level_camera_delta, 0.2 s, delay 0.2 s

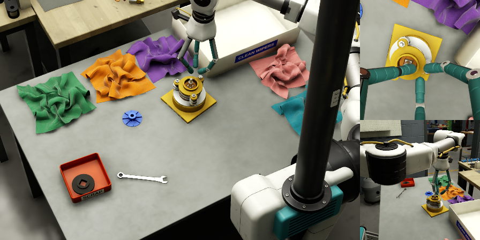R 122 1341 1116, -2 100 -5, 87 4 50, 14, tips 0 -14 199, 12 7 200, -12 7 199. Base. Camera 1468, 5 82 57, 100 -6 0

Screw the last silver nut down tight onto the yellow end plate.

R511505503502385510500t500501500i500499499m500500500 B500500500
